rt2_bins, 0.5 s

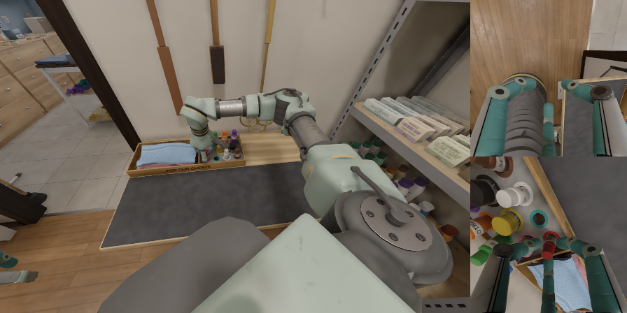R 554 -222 68, 20 -10 -98, -2 99 -10, 30, tips 0 -23 147, 20 11 146, -20 11 146. L 390 301 145, 18 1 -98, 98 1 18, 48, tips 0 32 147, 27 -16 147, -28 -16 147. Base. Head -36 46. Camera 91 -46 546, 56 -41 -72, -58 -81 0

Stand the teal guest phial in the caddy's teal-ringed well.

0 128 127 145 128 128 128 201 128 128 128 128 128 128 128 128 128 128 128 128 128 128 128 169 128 128 128 128 128 128 128 128 128 128 128 128 128 128
